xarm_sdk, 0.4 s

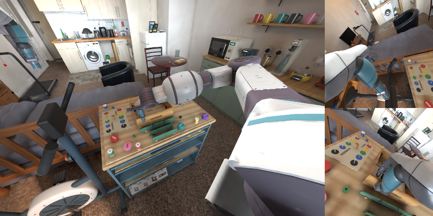R 631 -347 103, -1 0 -100, 93 -36 -1, 24, tips 21 36 153, 30 80 154, 6 80 154. L 831 -41 492, 0 0 -100, -100 0 0, 119, tips 22 14 152, 30 -130 154, 6 -130 154. Camera 179 -62 622, 52 -56 -64, -73 -68 0
right.set_servo_cartesian([631.1, -346.6, 102.9, -179.7, 0.2, 68.9])
right.set_gripper_position(173)
right.move_thumb(21.3, 35.7, 153.0)
right.move_index(29.5, 80.3, 154.4)
right.move_middle(5.9, 80.2, 154.3)
left.set_servo_cartesian([831.2, -40.8, 491.7, -179.8, 0.0, -89.9])
left.set_gripper_position(850)
left.move_thumb(21.5, 13.5, 151.9)
left.move_index(29.9, -129.6, 153.6)
left.move_middle(5.8, -130.1, 154.5)

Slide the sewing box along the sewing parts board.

right.set_servo_cartesian([631.3, -346.7, 102.9, -179.7, 0.2, 69.0])
right.set_gripper_position(90)
right.move_thumb(21.4, 42.0, 153.0)
right.move_index(29.5, 73.8, 154.4)
right.move_middle(5.9, 72.7, 154.4)
left.set_servo_cartesian([831.4, -41.1, 491.4, -179.8, 0.0, -89.9])
